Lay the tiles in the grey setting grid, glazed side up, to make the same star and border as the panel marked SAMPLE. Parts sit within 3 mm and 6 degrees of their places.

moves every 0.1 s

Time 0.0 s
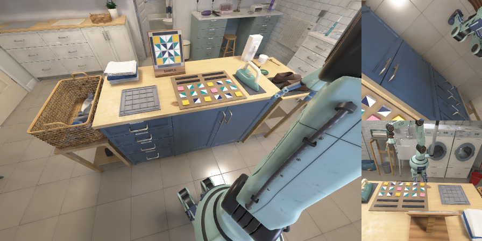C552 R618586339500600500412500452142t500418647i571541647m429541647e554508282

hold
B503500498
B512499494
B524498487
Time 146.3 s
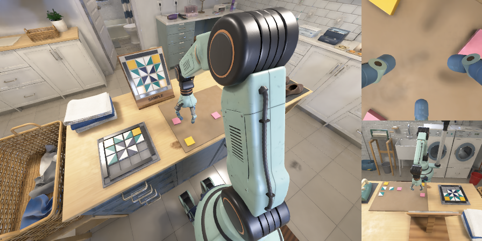C552 R516631362511597476455526585067t500459647i535520647m464521647e530522308

R554501536501499499500
R555501536
R555500535
R555500536500499499500
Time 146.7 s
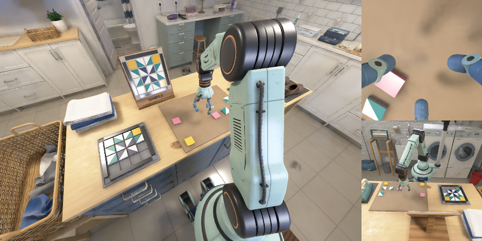C552 R541631377512597477454526585067t500459647i535520647m464521647e538527317

R553501535
R554502535
R554501536501499499500
R554501536
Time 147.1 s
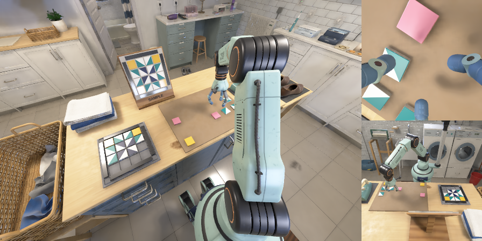C552 R565631393512596477453526584067t500459647i535520647m464521647e548537328

R551503533
R546505529
R532508521
R517510511
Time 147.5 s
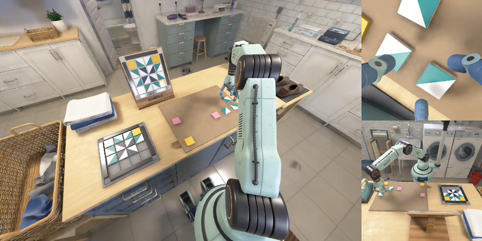C553 R584633405512596477453526584067t500459647i535520647m464521647e558551337

R507507505
hold
R499501500
hold
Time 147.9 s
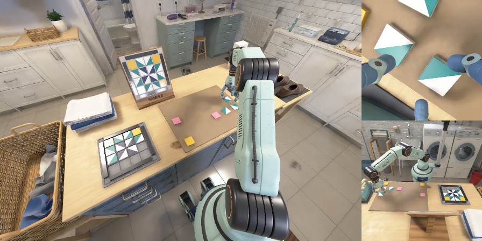C552 R586635406513597477453526584067t500459647i535520647m464521647e560553338

R500501500
R501507501
R501513501
R500512500
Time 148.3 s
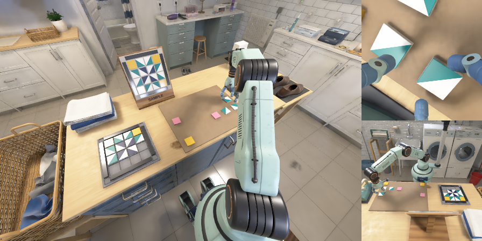C552 R586638406513597477453526584067t500459647i535520647m464521647e560555339

R500507500
R500503500
hold
hold
Ri491495501m510494501
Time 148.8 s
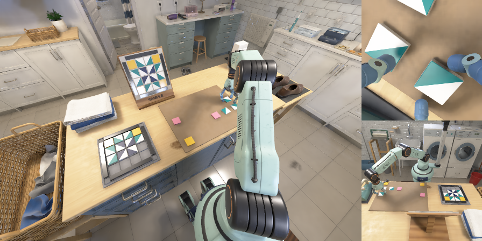C552 R586640406513597477453526584067t500459647i535520647m464521647e560555339

Rm510495501
Ri490495501m510495501
Ri489494499m511494499
Ri489493499m512493498
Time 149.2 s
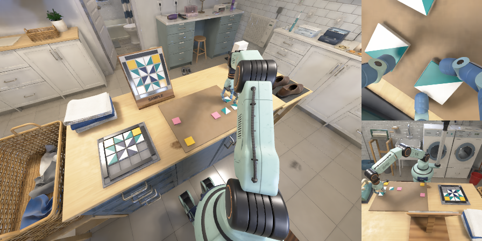C552 R586640406513597477453526584052t500459647i526515648m473515648e560555339

Ri488493498m513493497
Ri487494497m514495496
Ri487496497m515497496
hold
hold
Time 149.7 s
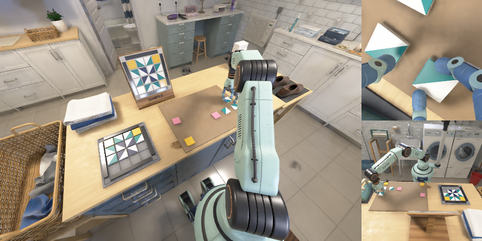C552 R586639407513597478453526585048t500459647i525511649m475511649e560555339

R499494498
R495486496
R481481488
R467481478
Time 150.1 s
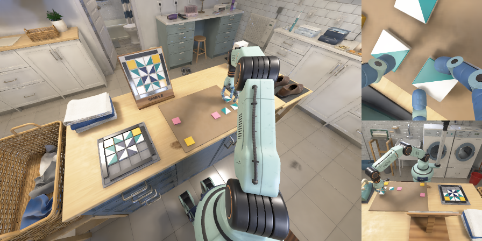C553 R582635404513597477453526585048t500459647i525511650m476510649e557550336

R456487471
R451495469
R450499468
R450499467
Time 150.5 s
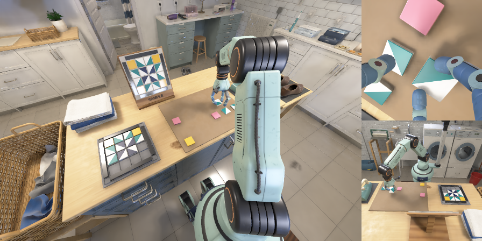C552 R561631390513597478453526585048t500459647i525511650m476510649e546535326

R450499467
R449499467
R450500468
R449500468
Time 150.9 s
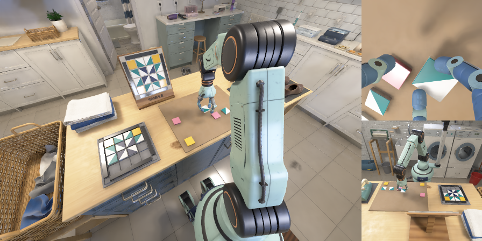C552 R539631376513597478453526585048t500459647i525511650m476510649e537526316

R450499468
R450499468
R450500467499501501500
R449500467
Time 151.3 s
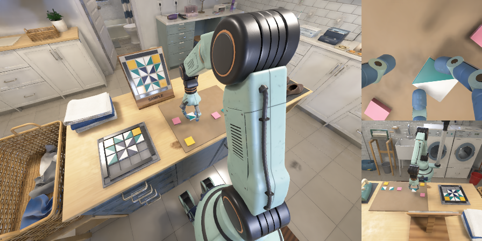C552 R517631361513597478454526585048t500459647i525511650m476510649e530522308

R449500467
R449500468
R449500468
R449500468
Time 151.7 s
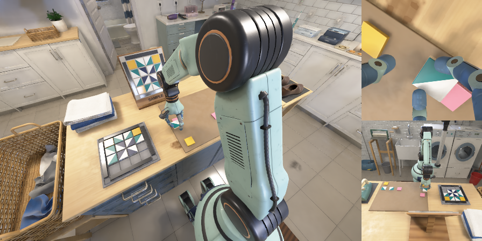C552 R495631347513597478454526585048t500459647i525511650m476510649e523520302

R449500467
R450500467
R449500467
R449500468500501501500
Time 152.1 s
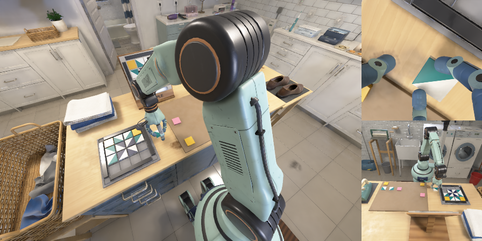C552 R472631332513597478454526585048t500459647i525511650m476510649e515521297

R451500469
R456501472
R469505481
R481507489
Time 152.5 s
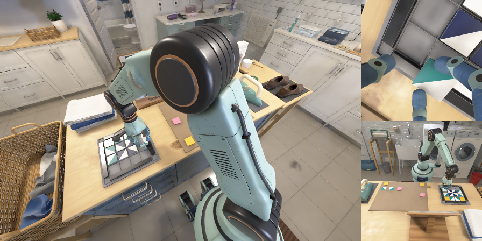C552 R454632321513597478454526585048t500459647i525511650m476510649e506524295

R492505496
R497502499
hold
hold
